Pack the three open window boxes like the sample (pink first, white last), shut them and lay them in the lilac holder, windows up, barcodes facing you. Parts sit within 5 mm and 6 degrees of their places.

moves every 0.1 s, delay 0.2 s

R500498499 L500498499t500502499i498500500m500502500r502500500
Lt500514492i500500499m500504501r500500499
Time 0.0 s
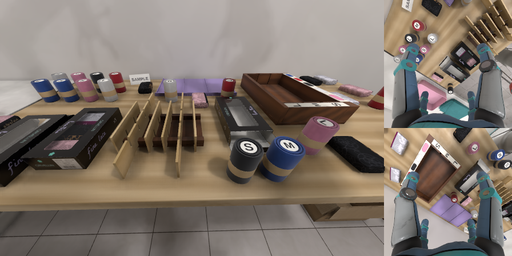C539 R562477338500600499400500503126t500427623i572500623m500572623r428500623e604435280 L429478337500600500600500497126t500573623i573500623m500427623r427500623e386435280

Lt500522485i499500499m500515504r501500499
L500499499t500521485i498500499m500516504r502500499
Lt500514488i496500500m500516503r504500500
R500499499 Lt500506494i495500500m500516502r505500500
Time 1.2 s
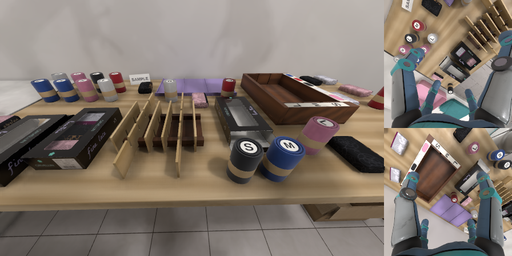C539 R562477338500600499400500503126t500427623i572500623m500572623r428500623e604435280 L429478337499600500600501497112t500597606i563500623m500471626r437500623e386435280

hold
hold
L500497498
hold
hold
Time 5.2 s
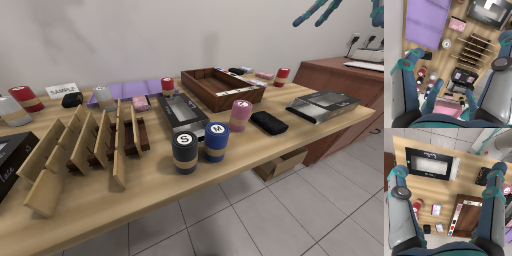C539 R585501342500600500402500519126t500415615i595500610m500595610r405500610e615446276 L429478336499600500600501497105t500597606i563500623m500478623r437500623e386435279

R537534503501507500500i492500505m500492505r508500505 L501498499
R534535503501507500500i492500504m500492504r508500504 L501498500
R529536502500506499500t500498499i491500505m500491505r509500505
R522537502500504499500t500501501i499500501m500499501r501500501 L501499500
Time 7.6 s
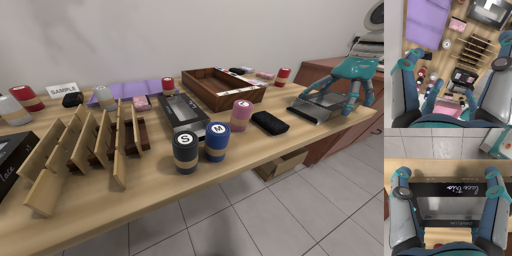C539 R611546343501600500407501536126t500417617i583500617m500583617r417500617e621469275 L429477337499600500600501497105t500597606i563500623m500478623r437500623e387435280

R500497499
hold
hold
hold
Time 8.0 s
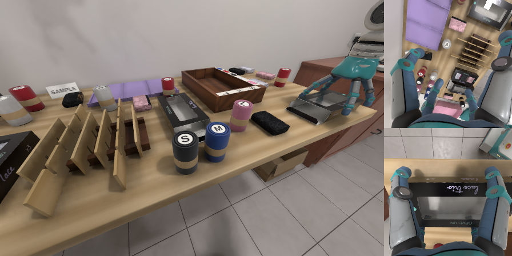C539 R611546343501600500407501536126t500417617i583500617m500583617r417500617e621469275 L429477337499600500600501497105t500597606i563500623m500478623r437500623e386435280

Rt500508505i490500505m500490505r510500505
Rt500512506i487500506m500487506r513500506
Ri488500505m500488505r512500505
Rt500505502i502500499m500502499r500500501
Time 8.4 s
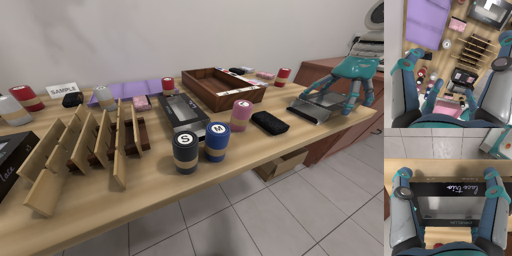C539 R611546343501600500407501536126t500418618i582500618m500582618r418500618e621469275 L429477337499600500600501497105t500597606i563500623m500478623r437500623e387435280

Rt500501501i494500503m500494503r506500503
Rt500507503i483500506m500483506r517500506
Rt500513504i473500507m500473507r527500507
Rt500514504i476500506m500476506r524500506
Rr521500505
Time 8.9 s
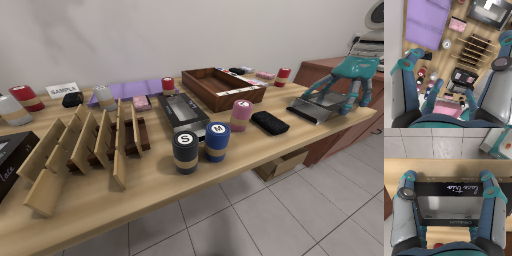C539 R611546343501600500407501536126t500425621i576500621m500576621r424500621e621469275 L429477337499600500600501497105t500597606i563500623m500478623r437500623e387435280

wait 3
R500487498 L505509500501497499500
R500473498 L511522502501494497500
R499458499e504477496 L517534503501491496500
R497450498500502501500e504473494 L521541504502488495500
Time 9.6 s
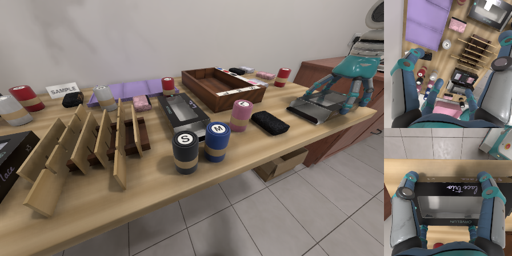C539 R611544342501600500407501536126t500427622i573500622m500572622r428500623e622468274 L430479337500600500600500498105t500597606i563500623m500478623r437500623e386436280

R492447493500507501500e506472490 L524546504503487494500
R486451486500512501500e508476488 L524547505503487494500
R481461482500516502500e508479487 L524547505503487493500
R479472480499518502500 L524547505503487493500
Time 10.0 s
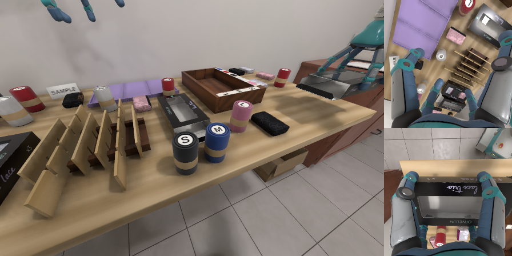C539 R609525341500600500408500540126t500427622i573500622m500572622r428500623e624457271 L439497339507600503599493515105t500597606i563500623m500478623r437500623e387443283

R478477479499518502500 L523546504502488494500
R479479480500517502500 L520543504502489495500
R484483484500514502500 L512535502502493497500
R488487489500510501500i478499505m501479505r519499504 L505525500501497499500
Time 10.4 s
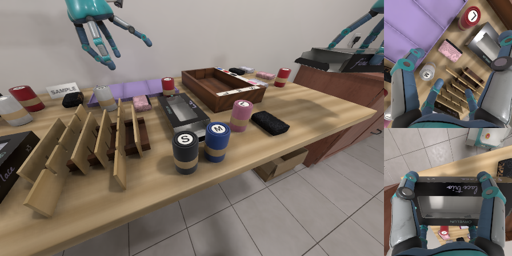C539 R601511333498600500422498562126t500427622i573500622m500572622r428500623e627449265 L450518341515598509593483533105t500597606i563500623m500478623r437500623e390453288

R493493494 L502512500
hold
R500499499500500501500t500513504i478499506m501479505r519499505 L500499499
Ri478499506m501479505r519499505
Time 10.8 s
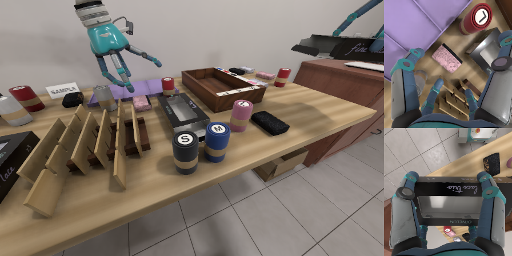C539 R595506328497600500432498573126t500427622i572500622m500572622r428500622e629446263 L453530342517598511590480539105t500597606i563500623m500478623r437500623e392459290

Ri478499505m501479505r519499505 Li497500500r508500500
Ri478499505m501479505r519499505 Lr512500501
Ri478498505m501479505r519498505 Lr511500501
R500498499i478498505m501479505r519498505 Lr510500500
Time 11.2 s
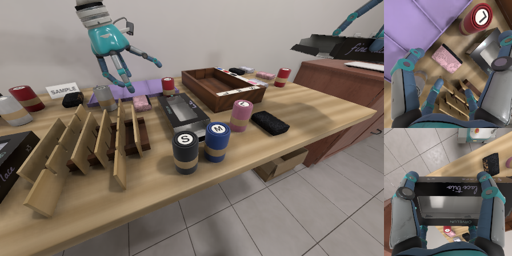C539 R595506328496600500432497573126t500427622i573500622m500572622r428500622e629446262 L453530342517598511590480539105t500597606i562500623m500478623r439500623e392459290

Ri478498505m501479505r519498505 Lr507500499
Ri478498505m501479505r519498505
Ri478498505m501479505r519498505
Ri478498505m501479505r519498505 Lr501500500
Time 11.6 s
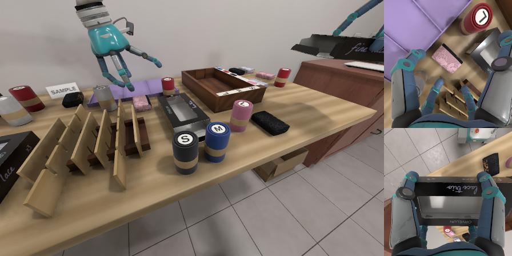C539 R595506328496600500432497573126t500427622i572500622m500572622r428500622e629446263 L453530342517598511590480539105t500597606i560500623m500478623r451500623e392459290

Ri478498505m501479505r519498505
Ri478498505m501479505r519498505
Ri478498505m501479505r519498505
Ri478498505m501479505r519498505
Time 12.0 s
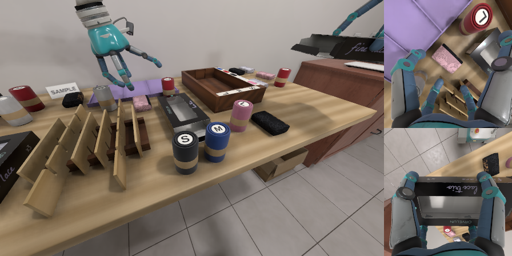C539 R595506328496600500432497573126t500427622i572500622m500572622r428500622e629446263 L453530342517598511590480539105t500597606i560500623m500478623r454500623e392459290

Ri479498505m501479505r519498505
Ri479498505m501479505r519498505 L500500499
Ri478498505m501479505r519498505 L500508498501500499500
Ri478498505m501479505r519498505 L500517498
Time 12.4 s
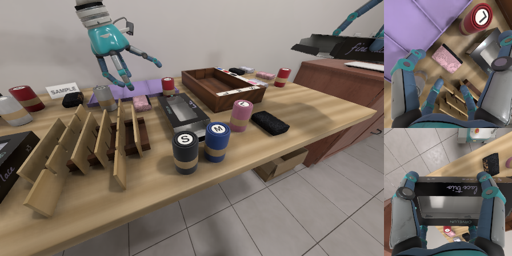C539 R595506328496600500432497573126t500427622i572500622m500572622r428500622e629446263 L453530342517598511590480539105t500597606i560500623m500478623r454500623e392459290

Ri478498505m501479505r519498505 L500522498
Ri479498505m501479505r519498505 L500523499500499500500e503510502
Ri479497505m501479505r519497505 L500522499e506509504
Ri478497505m501479505r519497505 L500520499
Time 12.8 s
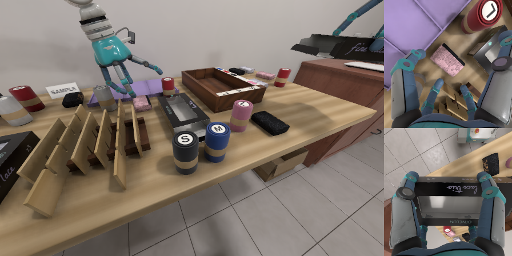C539 R595506328496600500432497573126t500427622i572500622m500572622r428500622e629446263 L453537342518598512590479538105t500597606i560500623m500478623r454500623e392463290

Ri478497505m501480505r519497505 L500517499
Ri478497505m501480505r519497505 L500513500
Ri479497505m501480505r519497505 L500506499
Ri479497505m501479505r519497505 L500501499
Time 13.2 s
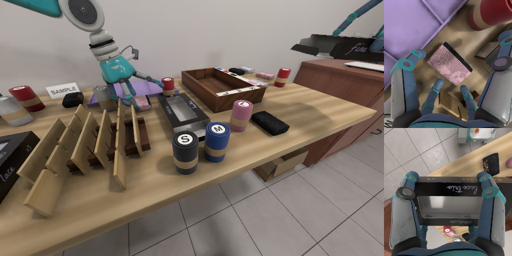C539 R595506328496600500432497573126t500427622i572500622m500572622r428500622e629446262 L453546342518598512590479539105t500597606i560500623m500478623r454500623e393467291

Ri479497505m501480505r519497505
Ri478497505m501480505r519497505
Ri478497505m501480505r519497505 Lr510500500
Ri479497505m501480505r519497505 Li489500501
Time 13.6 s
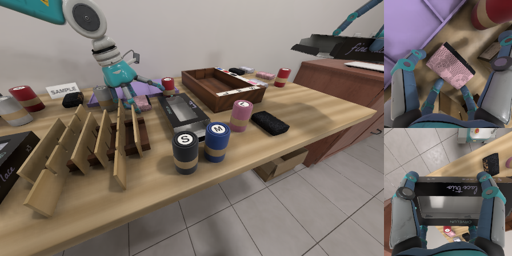C539 R595506328496600500432497573126t500427622i572500622m500572622r428500622e629446263 L453548342518598512590479539105t500597606i559500623m500478623r454500623e394468291

Ri479497505m501480505r519497505 Li487500501r510500500
Ri479497505m501480505r519497505 Li487500501r507500500
Ri478497505m501480505r519497505 Li487500500r509500500
Ri478497505m502480505r519497505 Li487500500
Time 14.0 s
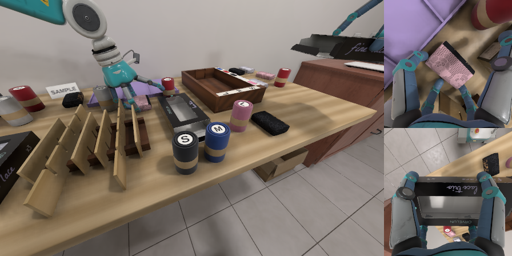C539 R595506328496600500432497573126t500427622i572500622m500572622r428500622e629446263 L453548342518598512590479539105t500597606i554500624m500478623r461500623e394468291

Ri478497505m502480505r519497505 Lr510500499
Ri478497505m502480505r519497505
Rt500514504i478497505m502480505r519497505
Ri478496505m502480505r519496505
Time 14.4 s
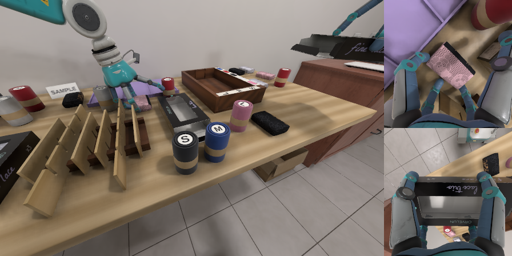C539 R595506328496600500432497573126t500427622i572500622m500572622r428500622e629446263 L453548342518598512590479539105t500597606i552500624m500478623r461500624e394468291

Ri478496505m502480505r519496505
Ri478496505m502480505r519496505
Ri478496505m502480505r519496505
R498499499i478496505m502480505r519496505 L500497499
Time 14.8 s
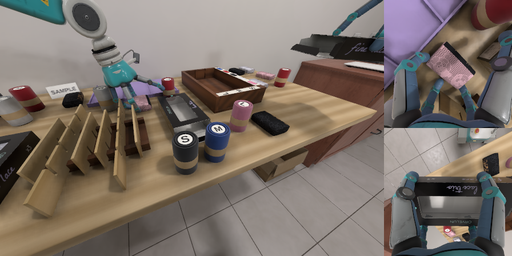C539 R595506328496600500432497573126t500427622i572500622m500572622r428500622e629446263 L453548342518598512590479539105t500597606i552500624m500478623r461500624e394468291

R489500497i478496505m502480505r519496505 L500489499
R477500495i478496505m502480505r519496505 L500478499
R463501494i478496505m502480505r519496505 L500465498
R454502493500500499500i478496505m502480505r519496505e485496516 L502456497500502500500
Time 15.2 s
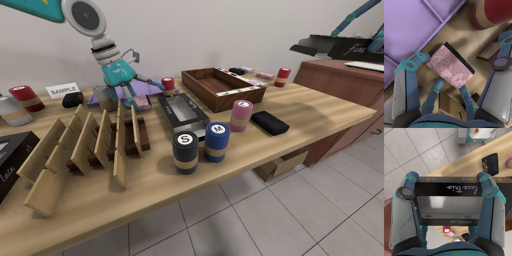C539 R594506328496600500432497573126t500427622i572500622m500572622r428500622e628446263 L453548342518598512590479539105t500597606i552500624m500478623r461500624e393467291

R449503492i478496505m502480505r519496505e482495518 L507454491500505500500
R447503491i478496505m502480505r519496505e480496519 L512456485500507501500
R448503490i478496505m502480505r519496505 L518461478500510501500
R448503491i478496505m502480505r519496505 L523467472499514501500
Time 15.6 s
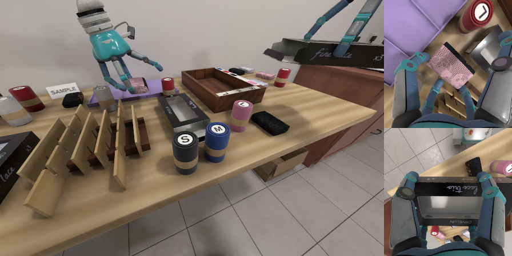C539 R575508325497600500432498573126t500427622i572500622m500572622r428500622e623445269 L455530340518598512591479536105t500597606i552500624m500478623r461500624e391458290

R447503491i478496505m502480505r519496505 L525471469499516502500
R447503491i478496505m502480505r519496505 L525473468500516502500
R448502491i478496505m502480505r519496505 L525474469500515501500
R448502491501500500500i478496505m502480505r519496505e463498519 L523477471499513501500
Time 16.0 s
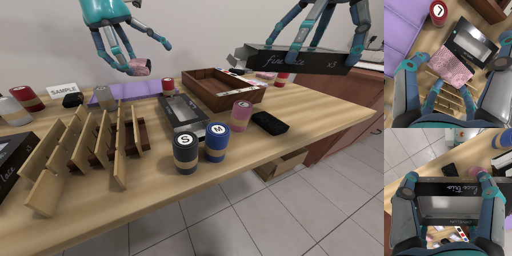C539 R552510321497600500432498573126t500427622i572500622m500572622r428500622e611445279 L464516329518598507596481518105t500597606i552500624m500478623r461500624e393450289

R450503491i478496505m502480505r519496505e461498517 L518481477499511501500
R453503492i478496505m502480505r519496505e464501514 L512486484500508500500
R463502493i478496505m502480505r519496505e469503511 L506493492500504500500
R474500495i478496505m502480505r519496505e477501507
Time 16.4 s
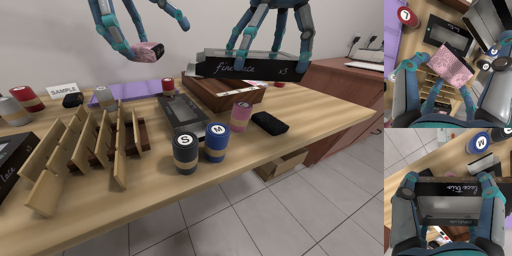C539 R529512317498600500432498573126t500427622i572500622m500572622r428500622e596445287 L474506318517598504598483499105t500597606i552500624m500478623r461500624e397445290

R487499497i478496505m502480505r519496505
Ri478496505m502480505r519496505
Ri478496505m502480505r519496505
Ri478496505m502481505r518496505 L500498499
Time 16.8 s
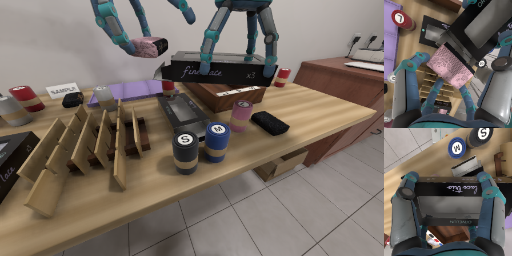C539 R517513315498600500432498573126t500427622i572500622m500572622r428500622e586445290 L475504316517598503598483495105t500597606i552500624m500478623r461500624e398444290

Ri478496505m502481505r518496505 L501499499
Ri478496505m502481505r519496505 L504502501
Rt500514504i478496505m502481505r519496505 L507507502
Ri478496505m502481505r519496505 L506512502501500500500
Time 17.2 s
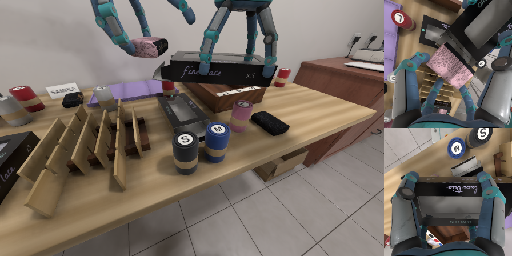C539 R517513315497600500432498573126t500427622i572500622m500572622r428500622e586445290 L475505316517598503598483495105t500597606i552500624m500478623r461500624e398444290

Ri478496505m502481505r519496505 L503515500
Ri478496505m502481505r519496505 L500515499
Ri478496505m501481505r519496505 L500513499
Ri478496505m501481505r519496505 L500508499
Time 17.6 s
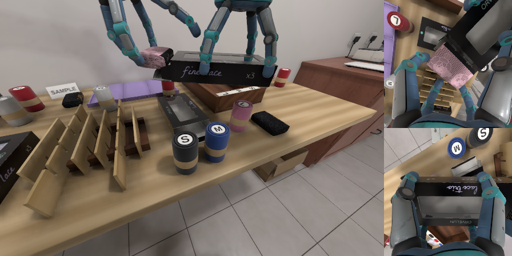C539 R517513315497600500432498573126t500427622i572500622m500572622r428500622e586445290 L478510317517598504598483495105t500597606i552500624m500478623r461500624e400447292

Ri478496505m501481505r519496505 L501503499
Ri478496505m501481505r519496505 L504498499
Ri478496505m501481505r519496505 L506495499
Ri478496505m501481505r519496505 L508495499
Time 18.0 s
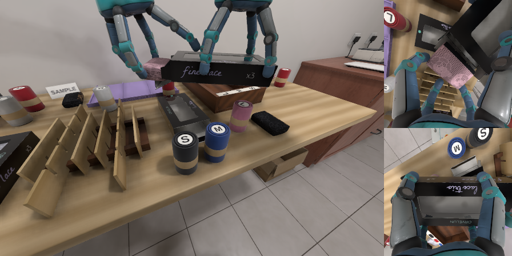C539 R518513315497600500432498573126t500427622i572500622m500572622r428500622e586445290 L478514317517598504598483495105t500597606i552500624m500478623r461500624e401449293

Rt500515504i478496505m501481505r519496505 L508498498
Ri478495505m501481505r519496505 L507499498
Ri478495505m501481505r519495505 L505499499e505496501
Ri478495505m501481505r519496505 Le502497500
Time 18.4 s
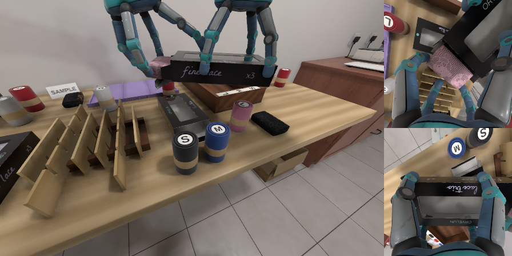C539 R518513315497600500432498573126t500427622i572500622m500572622r428500622e586445290 L481513316517598504598483495105t500597606i552500624m500478623r461500624e403449294

Ri478495505m501481505r519496505
Ri478495505m501481505r519496505
Ri478495505m501481505r519495505 L500499499
Ri478495505m501481505r519495505 Li507500500r490500500
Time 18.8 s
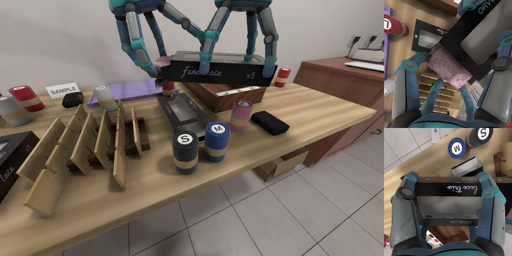C539 R518513315497600500432498573126t500428622i572500622m500572622r428500622e586445290 L482513316517598504598483495105t500597606i552500624m500478623r461500624e405448294

Ri478495505m501481505r519495505 Li509500499r487500500
Ri478495505m501481505r519495505 Li512500498r487500500
Ri478495505m501481505r519495505 Li509500499r487500499
Ri478495505m501481505r519495505 Li505500500r488500499
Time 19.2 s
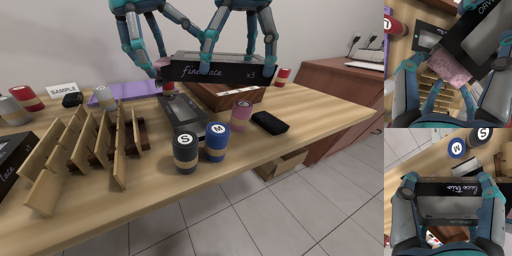C539 R518513315497600500432498573126t500428622i572500622m500572622r428500622e586445290 L482513316517598504598483495105t500597606i555500624m500478623r455500624e405448294

Ri478495505m501481505r519495505 Li501500500r490500499
Ri478495505m501481505r519495505 Lr493500499
Ri478495505m501481505r519495505
Ri478495505m501481505r519495505
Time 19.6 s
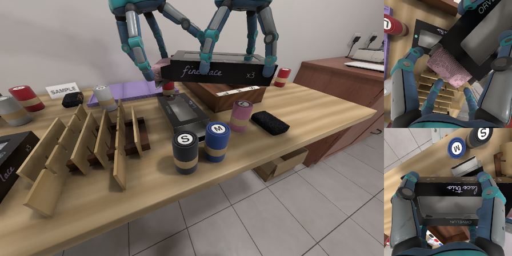C539 R518513315497600500432498573126t500428622i572500622m500572622r428500622e586445290 L482513316517598504598483495105t500597606i564500623m500478623r441500624e405448294

Ri478495505m501481505r519495505
Ri478495505m501481505r519495505
Ri478495505m501481505r519495505
Ri478495505m501481505r519495505
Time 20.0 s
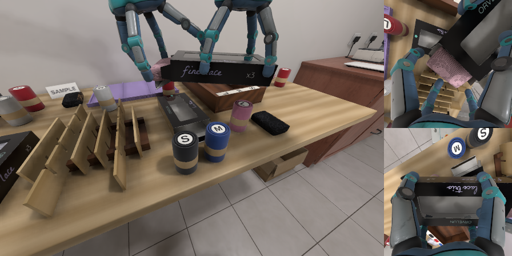C539 R518513315497600500432498573126t500428622i572500622m500572622r428500622e586445290 L482513316517598504598483495105t500597606i563500623m500478623r437500623e405448294

Ri478495505m501481505r519495505 L500499500
Ri478495505m501481505r519495505 L499501502498500500500
Ri478495505m501481505r519495505 L499504504496501499500
Ri478495505m501481505r519495505 L502503503497501497500
